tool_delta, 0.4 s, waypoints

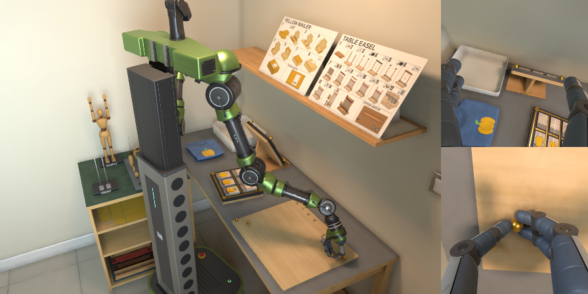R 456 1243 1170, 0 100 -1, -58 0 81, 5, tips 0 -11 145, 12 11 147, -12 12 147. L -53 752 2036, 74 55 38, 52 -11 -85, 126, tips 0 75 145, 12 -74 147, -12 -74 147. Base. Camera 1268, -2 50 87, 100 3 0

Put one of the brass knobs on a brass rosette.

R499511481499499500495t500507497i500495498m500493497 L500500500500500500500 B500500500
